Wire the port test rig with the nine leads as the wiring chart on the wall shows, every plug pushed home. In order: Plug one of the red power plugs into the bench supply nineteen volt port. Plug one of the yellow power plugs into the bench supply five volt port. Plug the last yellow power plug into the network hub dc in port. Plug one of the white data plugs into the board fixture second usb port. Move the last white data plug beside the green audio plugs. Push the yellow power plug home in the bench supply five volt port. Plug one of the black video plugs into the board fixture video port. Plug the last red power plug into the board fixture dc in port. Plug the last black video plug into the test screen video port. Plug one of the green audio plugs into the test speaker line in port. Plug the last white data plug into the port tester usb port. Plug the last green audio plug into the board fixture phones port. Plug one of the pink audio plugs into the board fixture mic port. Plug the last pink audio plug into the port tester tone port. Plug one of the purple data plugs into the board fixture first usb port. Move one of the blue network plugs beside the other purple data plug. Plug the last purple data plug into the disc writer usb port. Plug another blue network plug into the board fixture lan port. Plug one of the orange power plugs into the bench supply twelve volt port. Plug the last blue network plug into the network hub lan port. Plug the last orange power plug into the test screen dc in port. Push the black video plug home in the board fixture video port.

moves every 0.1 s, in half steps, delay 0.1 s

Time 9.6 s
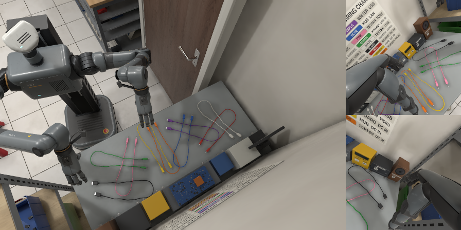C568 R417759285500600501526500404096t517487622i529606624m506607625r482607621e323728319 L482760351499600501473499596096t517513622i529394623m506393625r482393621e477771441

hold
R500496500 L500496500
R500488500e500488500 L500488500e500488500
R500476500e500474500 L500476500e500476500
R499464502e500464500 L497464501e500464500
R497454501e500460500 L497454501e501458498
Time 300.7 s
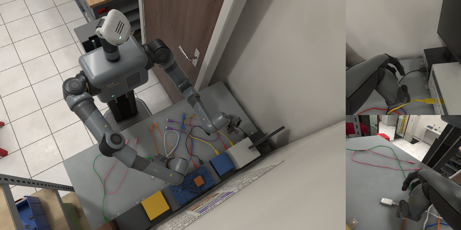C568 R502820294484596475430507571013t517526608i526566609m506544575r487540566e454741309 L610806350523593471438491422013t517474608i526433609m506456574r487460567e539796413

hold
R498500499
hold
hold
R493518484
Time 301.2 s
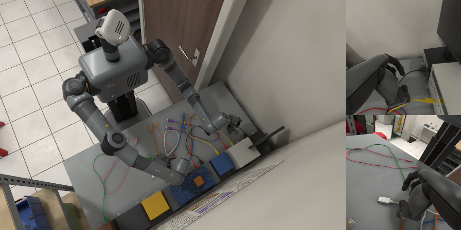C568 R503820295484596476432506573013t517526608i526566609m506544575r487540566e454742309 L610806349523593471438491422013t517474608i526433609m506456574r487460567e539796413

R487534473
R485540473
R488536476
R491532484498498499500
R494528489
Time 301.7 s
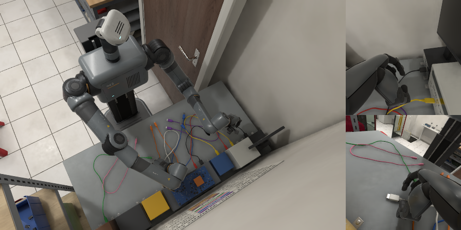C568 R500828289484596476432506573013t517526608i526566609m506544575r487540566e455748311 L610806349523593471438491422013t517474608i526433609m506456574r487460567e539796413

R496524494
R497520497
R497512497
hold
hold
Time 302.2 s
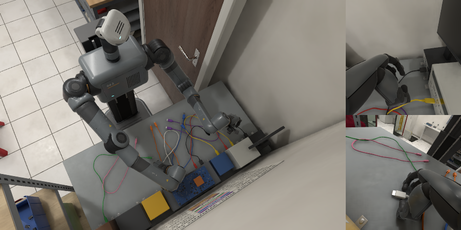C568 R499834287484596476431507572013t517526608i526566608m506544575r487540566e455752313 L610806349523593471438491422013t517474608i526433609m506456574r487460567e539796413

Rt500504500i499496501
hold
Rt500504500i499496501
Rt500503500i499495500
Ri499495500
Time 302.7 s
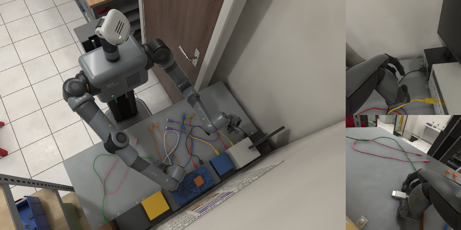C568 R499834288484596476431507572007t517529608i525563609m506544575r487540566e455752313 L609806350523593471438491422013t517474608i526433609m506456574r487460567e539796413

Rt500502500i499495500
Rt501502498i500496498m500500499
Rt502513493i499487491m500500497r500500498
Rt504523487i499479484r500500497
Rt504524487i498479484m500500497
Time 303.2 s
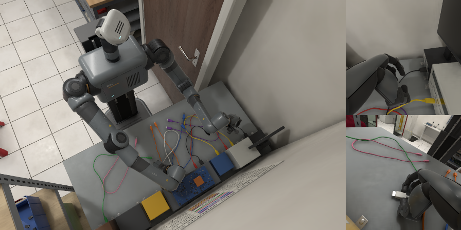C568 R499834287484596476431507572003t517531607i525558608m506544573r487540565e455752313 L610806350523593471438491422013t517474608i526433609m506456574r487460567e539796413

Ri498478484m500500497r500500497
Rt504525486i498477483m500500497r500500497
Rt505527484i498475481m500500497
Rm500500497r500500497
hold
